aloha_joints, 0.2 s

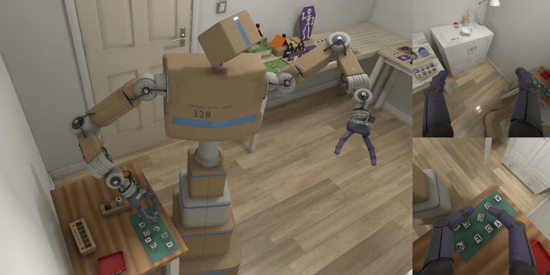R joints 16 61 -31 106 -59 0 127, 332 -264 134, 19 62 -76, 95 -30 0, 25, tips 0 -21 146, 0 21 147. L joints 40 127 -55 125 -3 18 -155, 378 467 455, 81 -32 -50, -23 -95 23, 126, tips 0 75 146, 0 -74 147. Torso joints 626. Base. Camera 1097 -245 1229, -73 15 -66, 14 99 7
[0.694, 2.211, -0.959, 2.173, -0.056, 0.312, -2.700, 1.00, 0.000, 0.075, 0.146, 0.000, -0.074, 0.147, 0.285, 1.056, -0.549, 1.848, -1.028, 0.007, 2.214, 0.20, 0.000, -0.021, 0.146, 0.000, 0.021, 0.147, 0.626, 0.000, 0.000, 0.000]

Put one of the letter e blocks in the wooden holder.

[0.694, 2.211, -0.959, 2.173, -0.056, 0.312, -2.700, 1.00, 0.000, 0.075, 0.146, 0.000, -0.074, 0.147, 0.251, 1.010, -0.577, 1.761, -0.975, -0.009, 2.131, 0.20, 0.000, -0.022, 0.146, 0.000, 0.020, 0.147, 0.625, 0.000, 0.000, 0.001]
